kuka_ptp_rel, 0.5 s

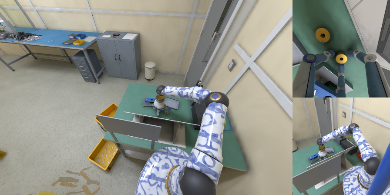R joints 22 72 65 95 -72 64 -55, 531 164 16, 0 0 -100, -50 87 0, 38, tips 0 -28 146, 23 13 146, -23 14 146. Torso joints 595. Base. Head 11 49. Camera 17 167 767, 65 13 -75, 20 -98 0

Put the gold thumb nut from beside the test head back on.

GRIP(26.3)
SET_thumb({thumb_x 0.0, thumb_y 9.0, thumb_z -0.6})
SET_index({index_x -8.9, index_y -4.4, index_z 0.1})
SET_middle({middle_x 7.9, middle_y -4.5, middle_z 0.1})
